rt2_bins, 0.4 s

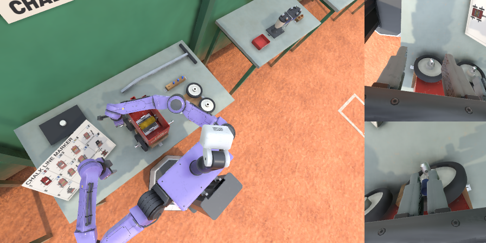R 551 92 142, 0 0 -100, 94 -34 0, 12. L 346 287 260, -2 -25 -97, 100 -8 0, 52. Base. Camera 128 198 1321, 13 -33 -93, -68 -71 15

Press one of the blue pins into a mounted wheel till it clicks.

0 129 128 108 129 129 127 254 128 128 128 128 128 128 114 128 128 128
